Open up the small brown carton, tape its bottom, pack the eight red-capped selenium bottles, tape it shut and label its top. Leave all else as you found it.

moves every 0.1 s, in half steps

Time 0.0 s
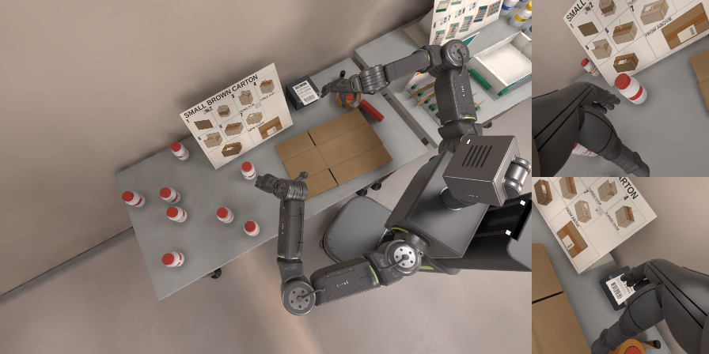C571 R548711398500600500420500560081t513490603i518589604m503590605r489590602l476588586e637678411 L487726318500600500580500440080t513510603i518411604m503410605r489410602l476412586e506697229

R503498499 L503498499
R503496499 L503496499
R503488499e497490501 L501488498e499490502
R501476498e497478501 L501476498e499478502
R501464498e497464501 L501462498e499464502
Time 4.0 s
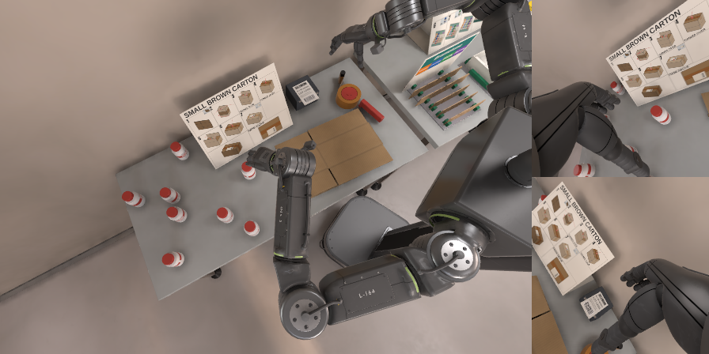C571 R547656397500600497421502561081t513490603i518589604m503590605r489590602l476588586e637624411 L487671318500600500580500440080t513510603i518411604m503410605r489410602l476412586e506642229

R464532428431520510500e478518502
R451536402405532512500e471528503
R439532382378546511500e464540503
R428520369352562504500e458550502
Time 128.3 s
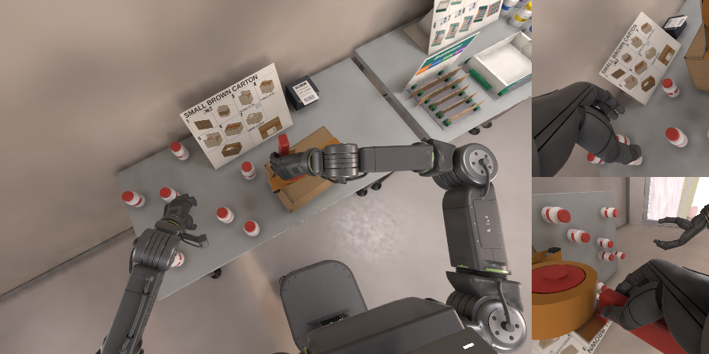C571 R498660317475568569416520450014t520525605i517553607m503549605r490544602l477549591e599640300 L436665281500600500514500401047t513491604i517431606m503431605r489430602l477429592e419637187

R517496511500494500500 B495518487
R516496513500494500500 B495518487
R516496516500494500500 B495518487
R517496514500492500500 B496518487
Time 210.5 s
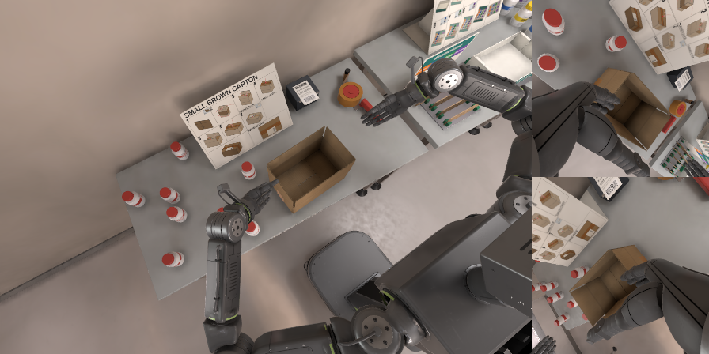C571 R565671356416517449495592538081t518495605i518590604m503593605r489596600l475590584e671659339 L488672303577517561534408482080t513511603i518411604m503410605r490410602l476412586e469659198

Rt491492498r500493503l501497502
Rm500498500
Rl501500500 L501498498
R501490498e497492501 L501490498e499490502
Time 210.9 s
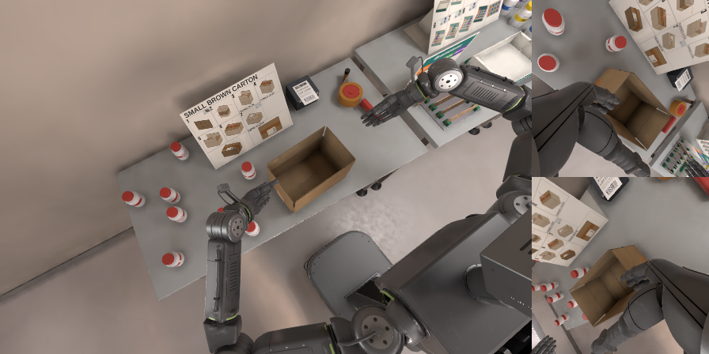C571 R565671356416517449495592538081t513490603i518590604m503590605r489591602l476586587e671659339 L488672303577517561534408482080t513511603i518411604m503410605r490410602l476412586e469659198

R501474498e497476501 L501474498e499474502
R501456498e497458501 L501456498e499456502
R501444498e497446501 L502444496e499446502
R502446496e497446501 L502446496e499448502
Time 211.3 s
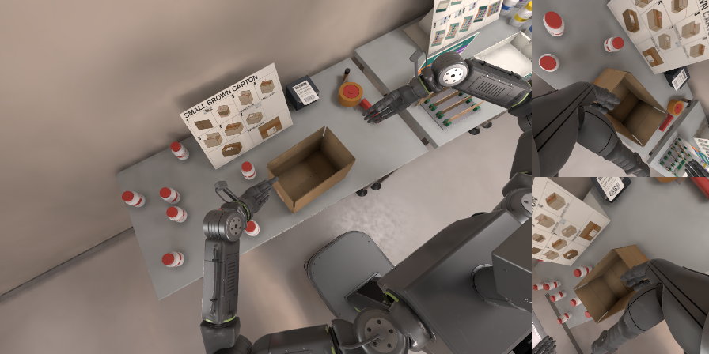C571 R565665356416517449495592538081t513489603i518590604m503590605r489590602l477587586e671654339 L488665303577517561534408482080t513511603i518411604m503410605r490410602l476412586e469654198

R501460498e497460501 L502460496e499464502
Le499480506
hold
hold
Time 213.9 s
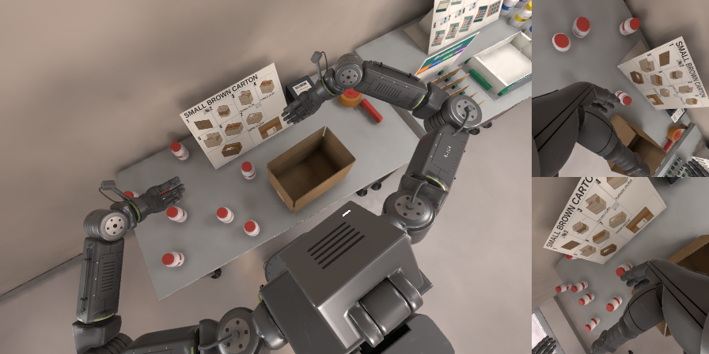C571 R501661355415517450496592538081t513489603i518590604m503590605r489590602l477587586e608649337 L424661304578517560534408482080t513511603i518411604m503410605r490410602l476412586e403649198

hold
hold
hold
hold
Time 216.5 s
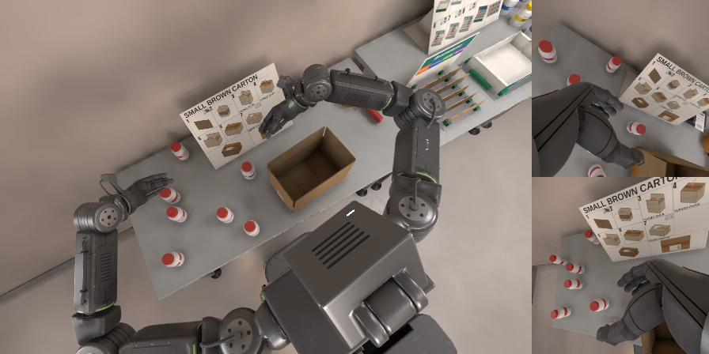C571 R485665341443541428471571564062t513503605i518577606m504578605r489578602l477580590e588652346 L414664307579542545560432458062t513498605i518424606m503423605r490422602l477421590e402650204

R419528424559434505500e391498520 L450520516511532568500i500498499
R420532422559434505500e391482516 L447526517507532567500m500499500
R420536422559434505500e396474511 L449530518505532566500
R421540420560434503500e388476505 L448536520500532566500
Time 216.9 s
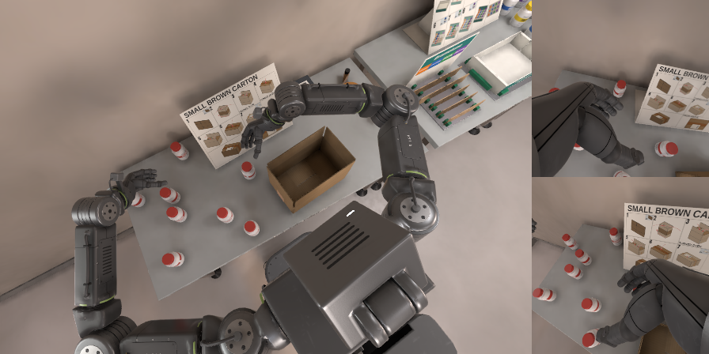C571 R472671329471566430443547568062t513502604i518577605m503576605r489577602l477578591e572651349 L405669310565568534572462441061t513498605i518423605m503424605r490423602l477421590e402650207

R421546420560434503500e383482498 L447542519498532567500
R421550418560434503500 L446550520493534567500
R421556418559434505500 L444558519490536565500
R422560417559434505500 L443564521485536565500
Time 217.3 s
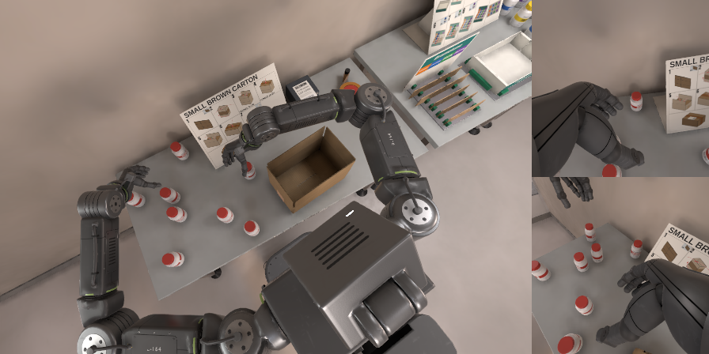C571 R460679317493585448421527555062t513502604i518577605m503576605r489577602l477578591e554649349 L395677313543587523569485429062t513498605i518423605m503423605r490423602l477421590e402651212

R422566417559434505500 L443572521483538561500
R423570415560434503500 L442578523479540559500
R425574416560434503500 L442584523475542555500e503512557
R425580416560434503500 L442590523472544551500
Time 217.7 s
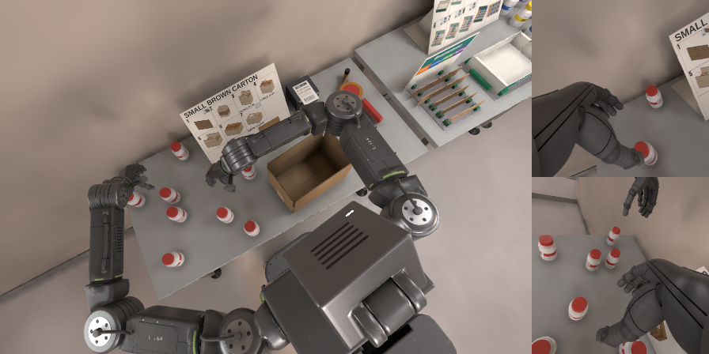C571 R448690306506597476405513529062t513502604i518577605m503576605r489577602l477578591e536649344 L385688316517598508555497416062t513498605i518423605m503423605r490423602l477421590e402654218

R427586417559434505500 L445594522470544547500
R432586420554436505500 L447592521471544541500
R451564439541454504500 L463568514477532530500
L480540507
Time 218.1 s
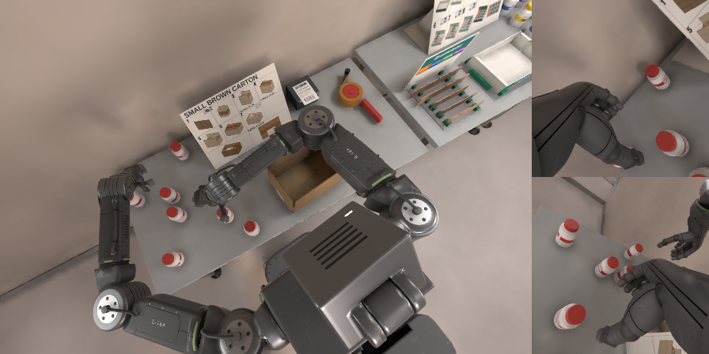C571 R438701297508600505400508502062t513502604i518577605m503576605r489577602l477578591e520651334 L376701318497600493538495407062t513498605i518423605m503423605r490423602l477421590e404656227

hold
R500504496504496502500
R503500499
hold
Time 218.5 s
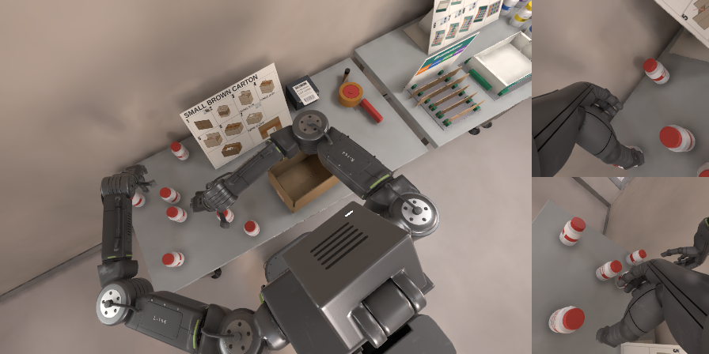C571 R435704294506599513400507495062t513502604i518577605m503576605r489577602l477578591e518652333 L375704319491599489533493406062t513498605i518423605m503423605r490423602l477421590e404657229

hold
R503540499 L504540500
R507580499 L509578500
R509616500 L512614500
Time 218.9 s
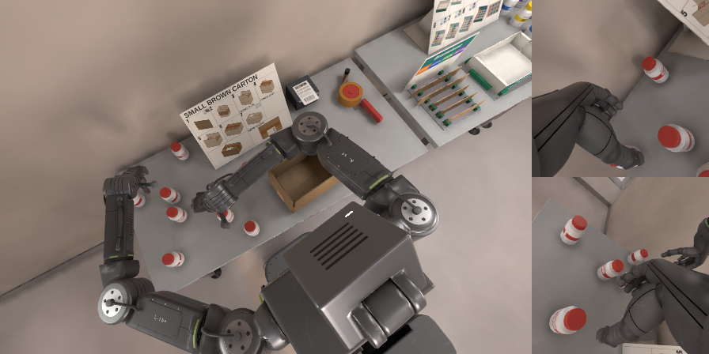C571 R435709294506599513400507495062t513502604i518577605m503576605r489577602l477578591e518654332 L374709319491599489533493406062t513498605i518423605m503423605r490423602l477421590e404658229

R511628501 L514628499
R510634499 L515634497e519552519
R510632499 L515632497
R508618498 L513618498
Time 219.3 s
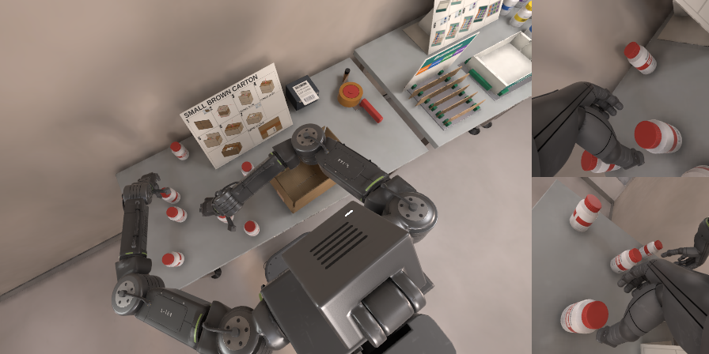C571 R436729294507599512400507495062t513502604i518577605m503576605r489577602l477578591e519666329 L376729319491599489533493406062t513498605i518423605m503423605r490423602l477421590e407666231

R507600499 L508598498
R506566501 L505566498
R504536500
hold
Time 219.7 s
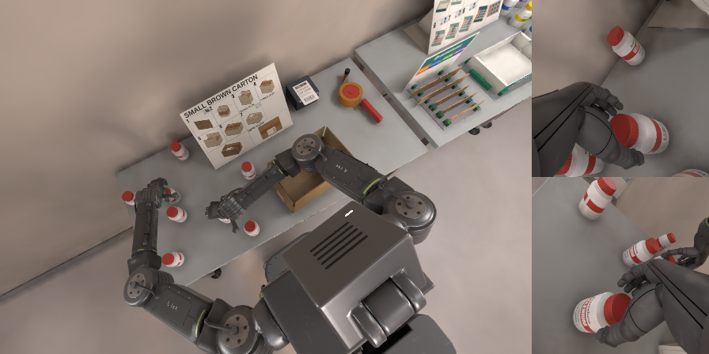C571 R436741294507599512400507495062t513502604i518577605m503576605r489577602l477578591e519673326 L377742319491599489533493406062t513498605i518423605m503423605r490423602l477421590e410672234

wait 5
R504498500 L504496500
hold
hold
hold
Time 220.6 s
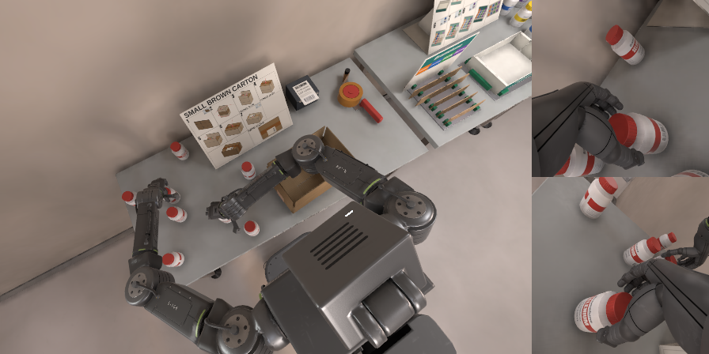C571 R437742294506599513400507495062t513502604i518577605m503576605r489577602l477578591e520674326 L377742319491599490533493406062t513498605i518423605m503423605r490423602l477421590e410672234

Rt500504500i500496500m500497500r500497500l500498501 Lt500498500i500504500m500503500r500502500l500507501
Rt500510500i500491500m500492500r500492500l500492501 Lt500492500i500510500m500508500r500508500l500512501
Rt500513500i500487500m500488500r500488500l500488501 Lt500489500i500513500m500512500r500511500l500515501
Rt500512500i500488500m500488500r500488500l500488500 Lt500489500i500513500m500512500r500511500l500512500
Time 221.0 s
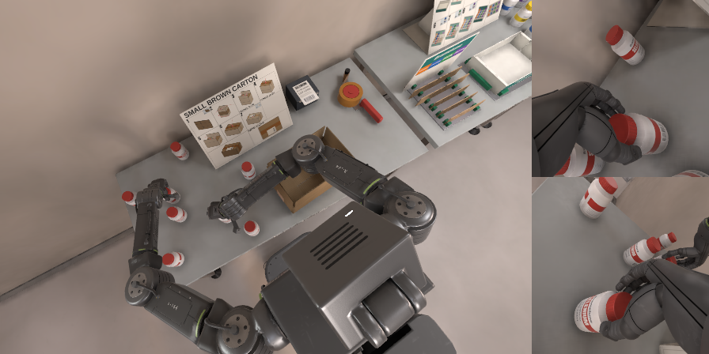C571 R437742294506599513400507495042t513512604i518566605m503567605r489568602l477568592e520674326 L377742319491599490533493406044t513490605i518434605m503433605r490432602l477435592e410672234

Rt500511500i500489500m500488500r500488500l500490500 Lt500490500i500510500m500512500r500512500l500506500
Rt500508499i500496499m500498499r500494500l500496500 Lt500491500i500504500m500505500r500505500l500503500
Rt501521495i499491498m500495498 Lt500495499m500501499r500506500l500502500
Rt503535487i499485495m500491496 Lt501479495i499509498m500505498
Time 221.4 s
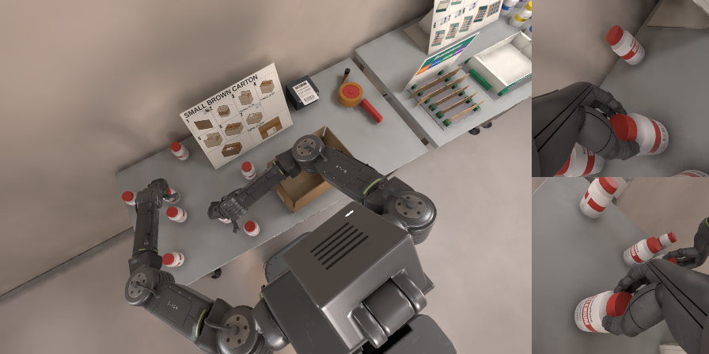C571 R437742294506599513400507495033t514517604i518560605m503565605r489560602l477562592e520674326 L377742319491599490533493406036t513487605i518438605m503437606r490439603l477440592e410672234

Rt501527491i499488497m500491497r501496499 Lt503466488i499518495m500510496
Rt501525492i500485497m501488497r501494499l500498500 Lt504464486i499521494m501512496
Rm501487497l500496500 Lt504463485i499524492m501516495r500507498l500501500
Rt500524492 Lm501517495l500503500
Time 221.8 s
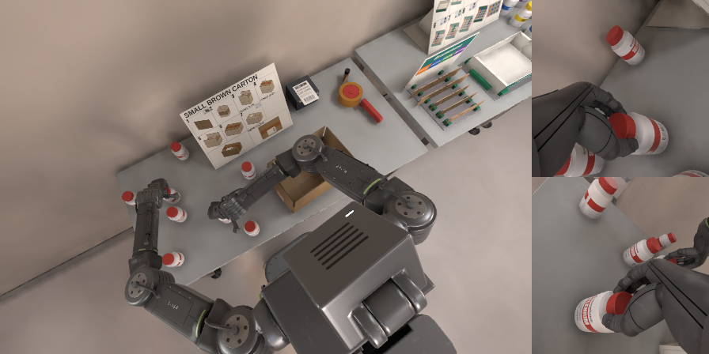C571 R437742294506599513400507495031t515518604i518560605m503564605r490560602l476560592e520674326 L377742319491599490533493406033t513483604i518438605m503436605r490442603l477441592e410672234

Ri499486496 Lt503464485
Lt502464485
Rt499523493i499488497m501490497 Lt501467488i500521494m502514496
Ri499489497 Lt500470490i500519495r501504499
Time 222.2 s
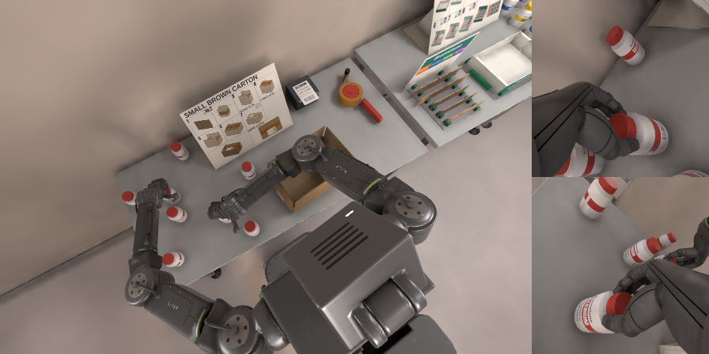C571 R437742294506599513400507495031t514518604i518559605m503564606r490559602l476558592e520674326 L377742319491599490533493406033t514484605i518439605m503437605r489444602l477444592e410672234

Lt499473492i500517496m502512497r501503499
R503494499t498522493 L505494498t498478494i499514497m501510498
R503470499e495478509 L505470498t498480495i499512497m501509498r500502500
R503440499e496464516 L504440497t498482495i499511497
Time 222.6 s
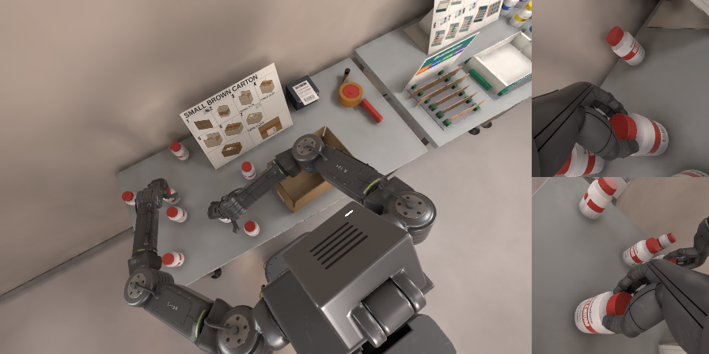C571 R437740294506599512400507495031t514517604i518559605m503564606r490559602l476558592e520673326 L377740319491599490533493406033t512485605i519440606m503437606r490443602l477444592e410672234

R503404499e496442525 L503402499t499483496i499510497
R503380499t500526492i499489497e496432528 L503376499t501477494i499513497m500510497r500504499
R504364500t500529490i499487496m500489497r500495499e496424528 L505364498t503469490i498516495m500512496
R505360498t501532488i499485495m501487496r500494498e498426524 L505360498t504463487i498519494m500513496r501505498
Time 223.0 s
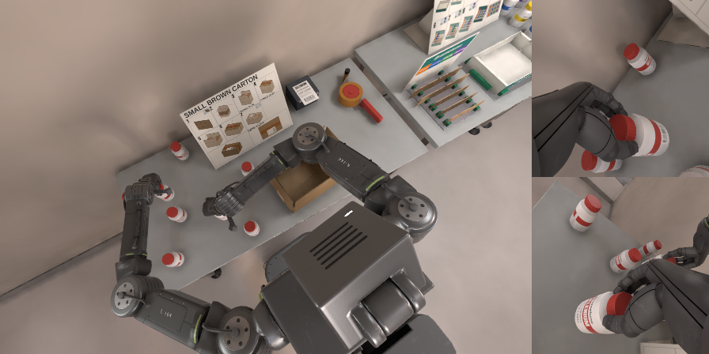C571 R437726294506599513400507495031t513517604i518559605m503564606r489559602l476558592e519664331 L377726319490599490533493406033t512485604i518441605m503438606r489444603l477444592e406665230

R511362504t501534487i499484495e504424525 L515362493t504463486
R519368511t501535487i499483495m501485496l500498500e512424527 L526368487t503462485i499521493m501515495l500502500
R526372514 L536372481t502464487i500520494
R530376516t501533487 L539374478t502466488i500519494m501514496r500504499
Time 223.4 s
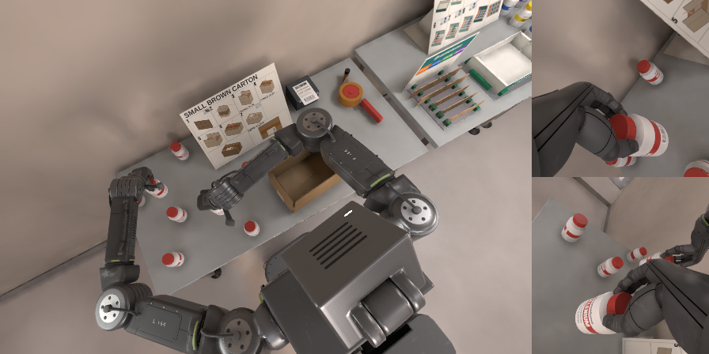C571 R439704296506599513400507495030t513518604i518558605m503564606r489559602l476557592e521653335 L380704317490599490533494406032t513485604i518441605m503438606r490444602l477445592e404657226

R530376516t500529490i500486496m501487496r501495499 L540374476t501469490i499518495m501513496r500503499
R530382516t499525492i500488497m501489497r501496499 L539382478t501473492i498514496m501511497
R521410511t499522494i500490498 L529410484t500478494i498512497m501510497r501502500
Rt498520495i499492498 L519446490t500481496i499511498m501509498
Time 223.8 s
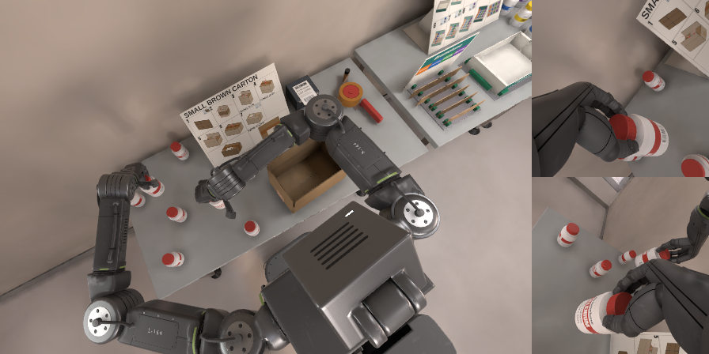C571 R443687298506599513400507495031t513517605i519558605m504564606r489560602l476556592e525644338 L385687314490599490533494406033t513485604i518440605m503438606r490444602l477446592e402651222

Rt499519495i499493498m500490497r501496499 Lt500483497i499510498r500502500
Rt499518496i499494499m500491498r500497499 Lt500478495i499512497m501510497r500503499
R504496500t500520495i499493498m500491497 Lt500476494
Rt501526492i499490497m500489497r500496499 Lt501475494i499512497
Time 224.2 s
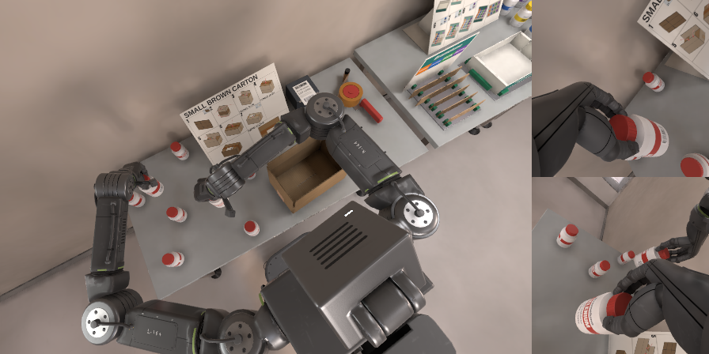C571 R443686298506599513400507495031t512517605i518558605m503563606r489560602l476556592e525642338 L385686314491599490533493406033t512486605i518441606m503439606r489444602l477446592e402651222

Rt501528491i499489497 Lt501472492i499514496m501511496
Rt502530490i499488497m501488497 Lt502470491i499515495 B499499500
Rt502531489i499487496m501487496r501495499 B495492500
B487480500
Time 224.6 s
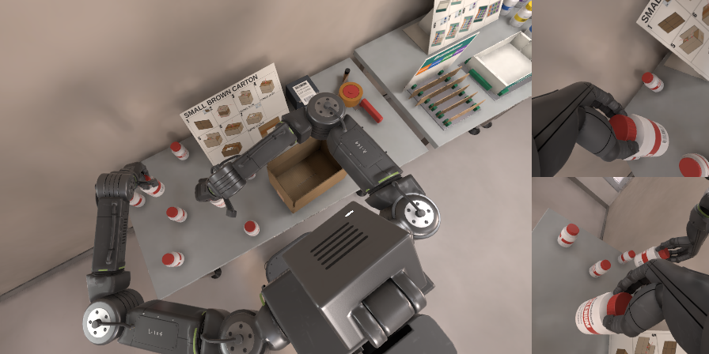C571 R444686298507599513400508495031t513518604i518558605m503564606r489560602l476556592e526642338 L387686314491599490533493406033t512485605i517441605m503438606r489444602l477446592e403650222

Rt501529490 Lt502470491i500516496r501503499 B478467499
Rt501527491i499488497m501487496 B472458499
Rt501526492i499489497m501488496 B470455499
Rt500524493i500490498r501496499 Lt501472492i498514495 B472458499
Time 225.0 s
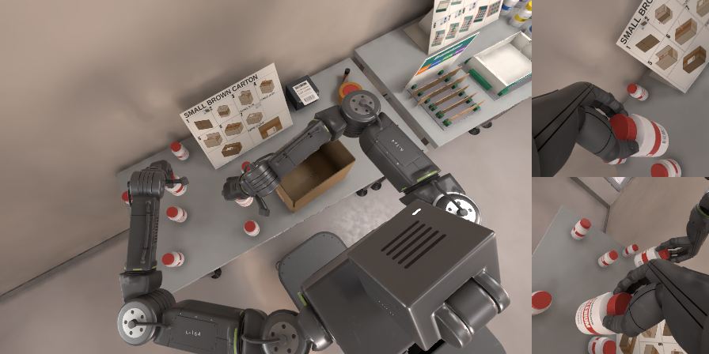C571 R467685299506599513400506495031t513517604i518558605m503563606r489559602l476556592e546642339 L410685314490599490533493406033t512485605i519441606m504438606r490444602l477446592e422650222

Rt500523493 Lt501474493i498513496r500502499 B479468499
Rt500522494i499491498m500489497 Lt501475494m500511497 B488482500
hold
Rt500521495i499492498m500490497 Lt501474493
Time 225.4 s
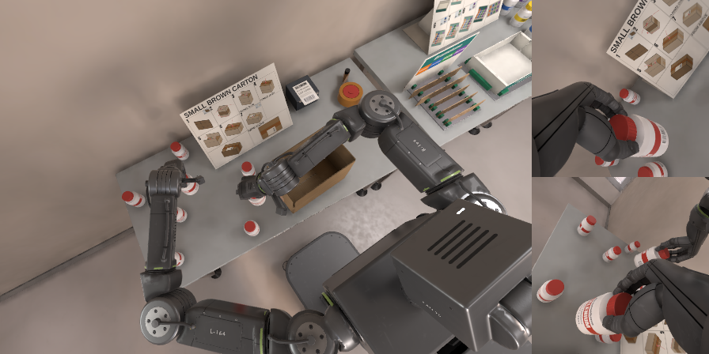C571 R474686299506599512400507495031t513517605i518558605m503563606r490560602l476556592e556642338 L417686315491599489533493406033t512486605i518441605m503439606r490444602l477446592e433651223

Rt500520495i500493498m501490497r500497499
hold
hold
Rt500523494i499492498
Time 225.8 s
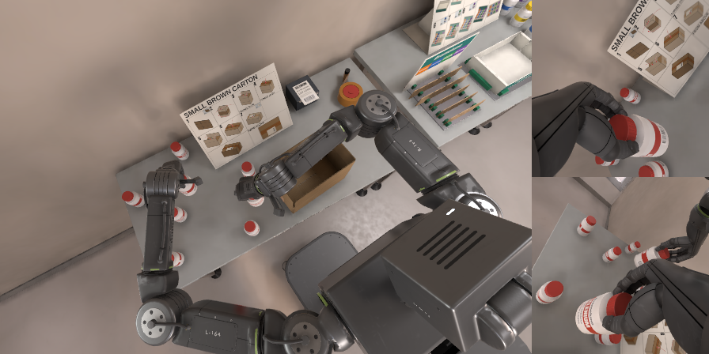C571 R474686299506599513400507495031t513517605i518558605m503563606r489560602l476556592e556642339 L416686314490599490533493406033t512486605i518441605m503438606r490444602l477446592e432650222

Rt501526492i499490497m501489496
Rt501527491i499489497m501488496r501496499
hold
R503498499t501528491
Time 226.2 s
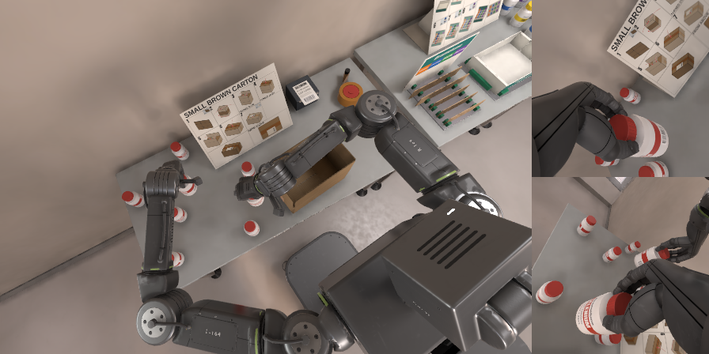C571 R473686299506599513400507495031t513517604i518558605m504563606r490560602l476556592e556642338 L416686314491599490533493406033t512486605i518441605m503438606r490444602l477446592e432651222

Ri499488497
hold
hold
R510498503500502500500t501525492i499490497r500497499 L507498499
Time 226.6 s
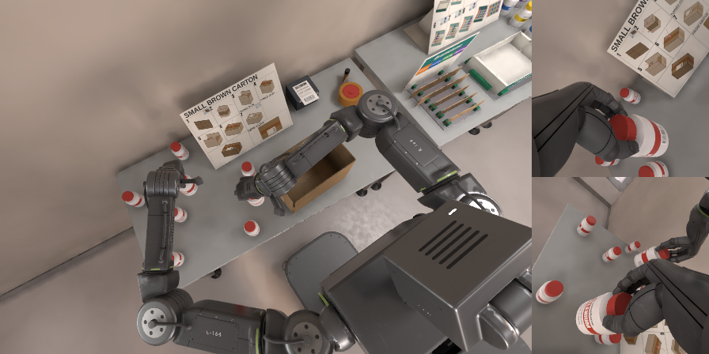C571 R474686299506599513400507495031t513517605i518558605m504563606r490560602l476556592e556642338 L416686314491599490533493406033t512486605i518441605m503438606r490444602l477446592e432650222

R538498526499508502500t501524493i499491497m500489497e535474519 L534498505
R574498552497518501500t501523494e574472540 L565496510500498500500e501502514
R606496574497524501500i499491498e606476551 L592496516e501490519
R622496585495528502500t501524493e624490552 L606494519500496500500e500476521
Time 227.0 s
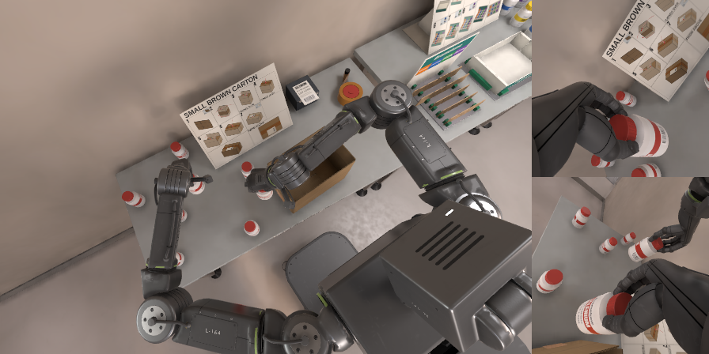C571 R484686306507599511400506503031t513517605i518558605m503563606r489560602l476556592e564639343 L425686316491599490533493406033t512486605i518441605m503438606r490444602l477446592e432651223

R628498588496530500500e634498546 L609496518e501462528
R626498587496530500500e639502537 L609498518e501456535
R624498586497530501500e645504527 L607498517500498500500e507454538
R625498589497530501500e649502515 L605498516e506454544
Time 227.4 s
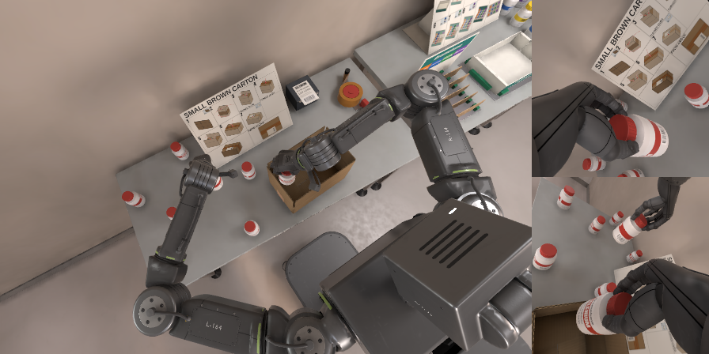C571 R500686317507599508402506517031t513517605i518558605m503563606r489560602l476556592e585639349 L439686318491599490535493406033t512486605i518441605m503438606r490444602l477446592e433645227

R627498590497530501500 L607498517500496500500e511448551
R627498590496530500500 L607498517e516444559
R628498588496530500500 L609498516t502474493i499514496m501511496r500501500e520442563
R628498588496530500500t500523493r501497500 L607498517498498499500e525436566
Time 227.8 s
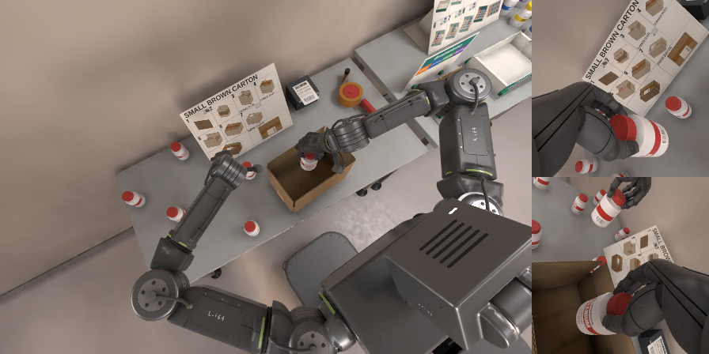C571 R521686332507600504406505534031t513517605i518558605m503563606r489560602l476556592e609640349 L457686321491599489536494407033t512486605i518441605m503438606r489444602l477446592e435637235

R628498588496530500500 L606498515498498499500e531436569
R626498587496530500500 L605496516500496500500e539430574
R626498587497530501500 L605496516t502472492r501502500e546430575
R626498587497530501500 L605498516500496500500e557426579
